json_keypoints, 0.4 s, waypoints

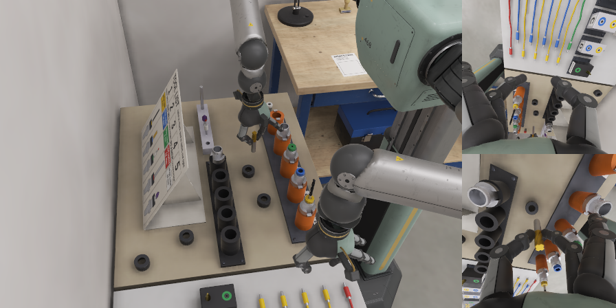R 413 -88 1030, -8 -3 -100, -92 -37 9, 8, tips 0 -15 144, 23 84 143, 0 11 146, -23 87 141. L 413 398 1133, -1 -1 -100, 100 0 -1, 40, tips 0 30 145, 23 -102 129, 0 -28 146, -23 -103 129. Base. Camera 707 760 1951, -17 -65 -74, -97 24 1
{"right": {"points": [422.9, -84.4, 1149.7, 426.2, -82.6, 1029.0, 400.1, -93.1, 1031.4], "thumb": [0.0, -15.1, 144.4], "index": [23.0, 84.0, 142.6], "middle": [0.0, 10.9, 146.2], "ring": [-23.0, 87.3, 141.1]}, "left": {"points": [414.6, 398.7, 1253.4, 443.5, 397.8, 1133.1, 383.1, 397.8, 1133.7], "thumb": [0.0, 29.7, 144.6], "index": [23.0, -102.3, 129.4], "middle": [0.0, -28.4, 146.4], "ring": [-23.0, -102.8, 129.1]}, "base": [0.0, 0.0, 0.000]}

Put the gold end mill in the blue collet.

{"right": {"points": [356.0, -1.0, 1183.2, 355.0, -0.5, 1062.8, 336.5, -8.0, 1064.6], "thumb": [0.0, -3.0, 139.5], "index": [23.0, 79.0, 144.9], "middle": [0.0, -6.5, 137.8], "ring": [-23.0, 87.2, 141.2]}, "left": {"points": [414.5, 398.8, 1253.2, 443.6, 397.9, 1132.9, 383.1, 398.0, 1133.5], "thumb": [0.0, 29.4, 144.5], "index": [23.0, -102.2, 129.4], "middle": [0.0, -29.0, 146.2], "ring": [-23.0, -102.8, 129.3]}, "base": [0.0, 0.1, 0.000]}
